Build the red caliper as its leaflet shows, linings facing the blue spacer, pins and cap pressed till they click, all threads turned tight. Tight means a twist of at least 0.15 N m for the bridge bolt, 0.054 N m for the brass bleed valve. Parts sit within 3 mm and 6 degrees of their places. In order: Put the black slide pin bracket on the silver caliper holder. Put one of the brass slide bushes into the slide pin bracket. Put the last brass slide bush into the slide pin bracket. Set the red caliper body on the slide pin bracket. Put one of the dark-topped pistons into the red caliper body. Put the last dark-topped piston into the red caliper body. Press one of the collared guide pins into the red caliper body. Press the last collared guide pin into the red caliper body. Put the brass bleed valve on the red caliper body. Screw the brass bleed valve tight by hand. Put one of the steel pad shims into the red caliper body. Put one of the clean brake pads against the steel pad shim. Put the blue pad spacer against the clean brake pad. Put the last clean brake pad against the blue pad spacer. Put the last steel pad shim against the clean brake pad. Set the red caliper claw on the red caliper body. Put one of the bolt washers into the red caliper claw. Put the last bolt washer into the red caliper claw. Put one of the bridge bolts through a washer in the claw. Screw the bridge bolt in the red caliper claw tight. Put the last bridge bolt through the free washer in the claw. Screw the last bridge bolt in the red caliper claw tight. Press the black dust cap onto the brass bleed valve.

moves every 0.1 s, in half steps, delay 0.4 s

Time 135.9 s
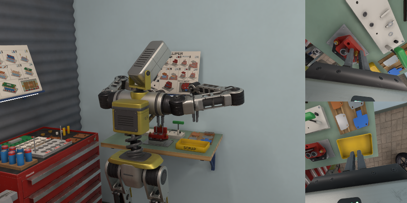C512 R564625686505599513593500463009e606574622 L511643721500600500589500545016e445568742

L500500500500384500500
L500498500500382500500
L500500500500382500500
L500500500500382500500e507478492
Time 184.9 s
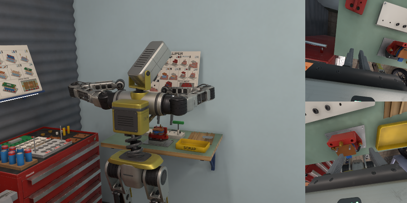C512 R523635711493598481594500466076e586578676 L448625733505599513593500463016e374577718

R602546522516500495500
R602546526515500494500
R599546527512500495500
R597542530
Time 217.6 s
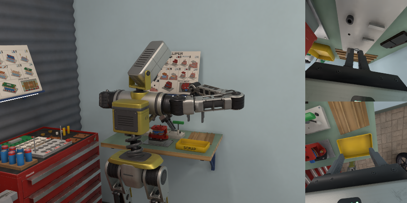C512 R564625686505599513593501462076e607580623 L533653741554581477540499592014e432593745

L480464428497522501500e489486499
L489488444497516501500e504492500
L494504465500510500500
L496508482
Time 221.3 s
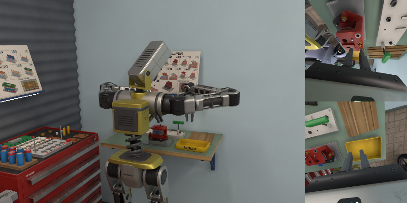C512 R553628700505599513593500463022e603579648 L505633719531588463577499564019e415580744

R421534566494502503500 L384482528541564509500e418484462
R422536567494502503500 L386482529539562503500e403498447
R429542571494500503500 L394484527534558500500
R437548573494500503500 L405486524529552497500
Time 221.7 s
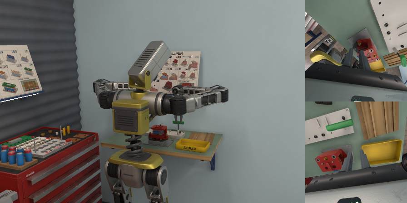C512 R538634713504599509593500463022e595579666 L483630724508597477596499529019e407575741

R454552573494500503500 L427492517520542497500
R470552568 L450498512512528500500
R487544552499498502500 L474502506504514500500
R498534533
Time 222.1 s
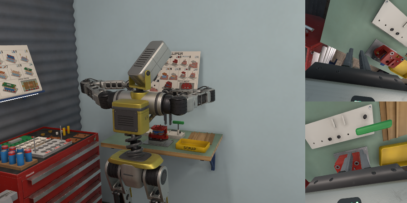C512 R520643730502600503592500462022e575585686 L457625730502600506598499480019e382576726

R502518517 L500500500500502500500
R501508507
L500500500
hold
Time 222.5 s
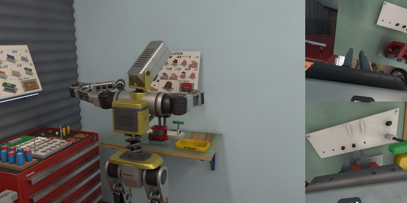C512 R514653742500600500593500462022e565591692 L448625733505599513593500463019e374579718

hold
R501510503
R501518503
R499522502
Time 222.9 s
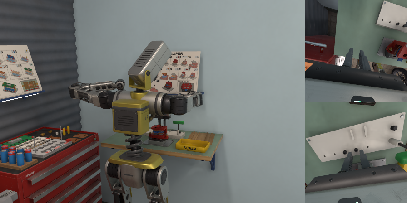C512 R514654744500600500593500462022e564591692 L448625732505599513593500462019e374579718

R500520500
R500520500
R502516501
R500510500
R500504500
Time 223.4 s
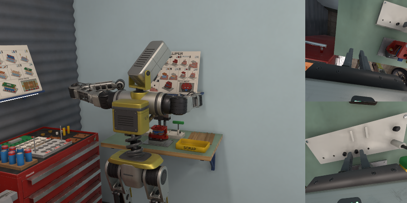C512 R515657744500600500593500462022e564593692 L448625732505599513593500462019e374579718

hold
R500500500500500500478
hold
hold
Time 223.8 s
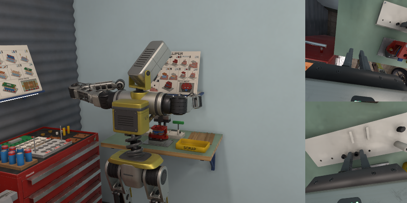C512 R515661744500600500593500462022e564594692 L448625732505599513593500462019e374579718

hold
hold
hold
R500486500
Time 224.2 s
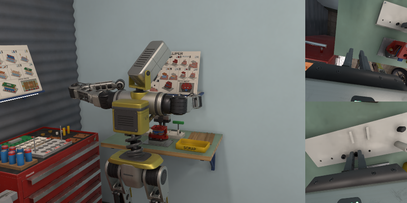C512 R515661744500600500593500462011e564595692 L448625732505599513593500462019e374579718

R500472500
R502464496500496500500
R502462488503490499500
R507456467505472498500
R509444450506454497500
R515430440505438498500
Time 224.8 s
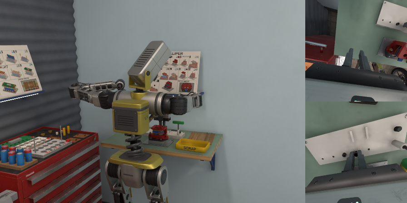C512 R515656744500600500593500463011e564592692 L448625732505599513593500462019e374579718

R518420434500432500500
R516426429496434500500
R511444431492440498500
R505472446492456498500
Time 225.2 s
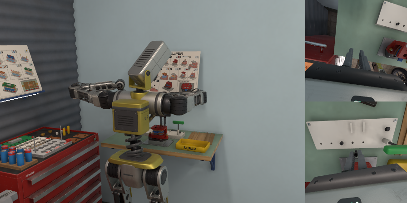C512 R516647736501600505599500487011e570587689 L448625732505599513593500462019e374579718

R500498462494474499500
R500506479496488500500
hold
hold
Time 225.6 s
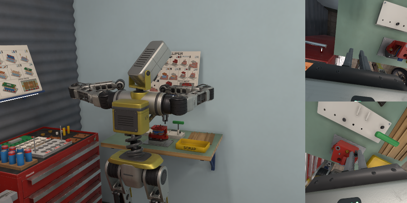C512 R519633721500600502594500534011e580579682 L448625732505599513593500462019e374579718

hold
hold
hold
hold
R500502500
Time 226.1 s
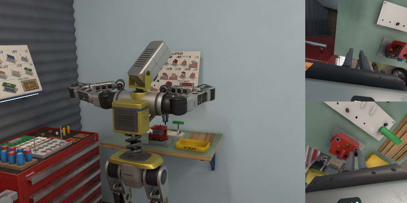C512 R519633718500600500592500539011e581580681 L448625732505599513593500462019e374579718

R500506500
R500510500
R500510500
R500510500
R500510500
R500510500
R500510500
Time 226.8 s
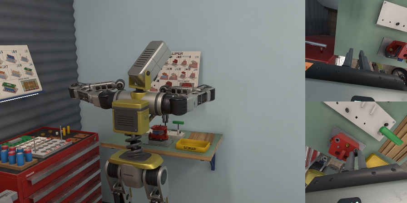C512 R519635718500600500592500539011e581581681 L448625732505599513593500462019e374579718

R500510500
R500510500
R500510500
R498512499
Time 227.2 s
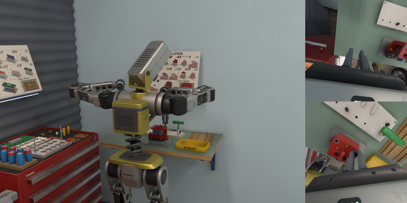C512 R519637718500600500592500539011e581582681 L448625732505599513593500462019e374579718

R500510500
R500500500
hold
hold
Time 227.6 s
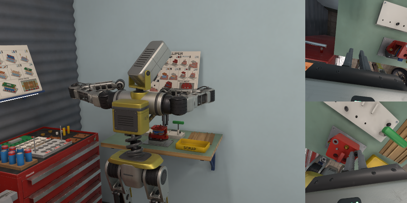C512 R519639718500600500592500539011e581583681 L448625732505599513593500462019e374579718

hold
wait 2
R500502500500546500500
R500502500498592499500
R501502498498610499500
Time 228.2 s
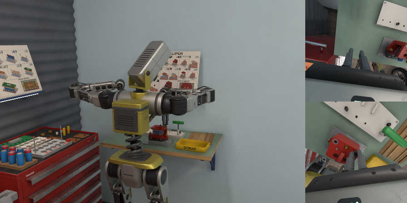C512 R519639718500600500592500539011e581583681 L448625732505599513593500462019e374579718

R501502498500612500500
R500502500500612500500
R498502499500612500500
R498502499500612500500
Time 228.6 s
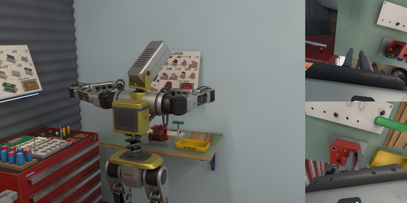C512 R519639718500600500599500488011e581583682 L448625732505599513593500462019e374579718

R498502499500612500500e500496500
R498502499500612500500
R498502499499612502500
R497502501499612502500
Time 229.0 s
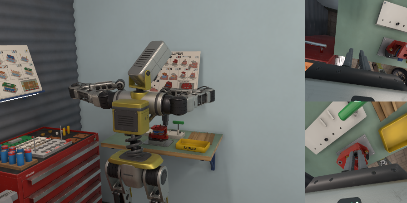C512 R519639718500600500558500419011e581583682 L448625732505599513593500462019e374579718

R497502501500612500500e500494500
R497502501500612500500
R499502502500612500500
R499502502500612500500
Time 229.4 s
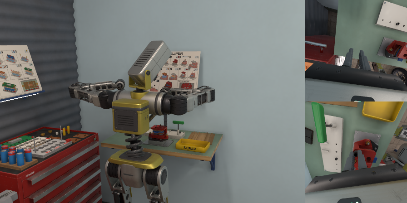C512 R519639718500600500480500402011e581582681 L448625732505599513593500462019e374579718

R499502502500612500500
R499502502500612500500
R499502502500614500500e497492501
R499502502500614500500
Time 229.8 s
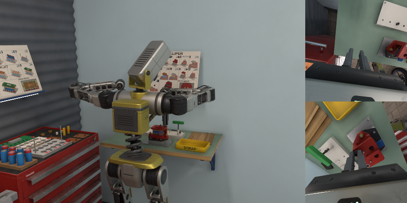C512 R519639718500600500415500448011e581581681 L448625732505599513593500462019e374579718

R501502503500612500500
R501502503500612500500
R501502503500612500500
R501502503500612500500
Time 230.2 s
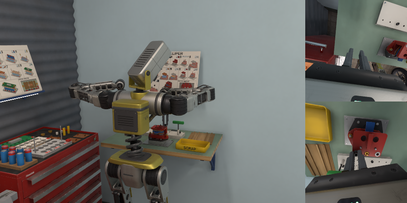C512 R519639718500600500404500528011e581580681 L448625732505599513593500462019e374580718

R502502501500612500500
R502502501501612498500
R502502501498606499500
R502502501500568500500
